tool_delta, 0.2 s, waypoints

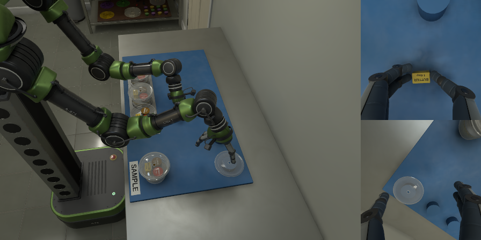R 151 838 522, 0 100 0, -83 0 55, 126, tips 0 -75 145, 12 74 147, -12 74 146. L 31 950 820, 25 97 7, -1 7 -100, 36, tips 0 27 145, 12 -25 146, -12 -26 146. Base. Camera 985, 1 78 63, 100 -2 0

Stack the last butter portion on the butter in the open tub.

R500500500t500500500i500500500m500500500 L500500500500500500493t500497500i500504500m500503500 B500500500
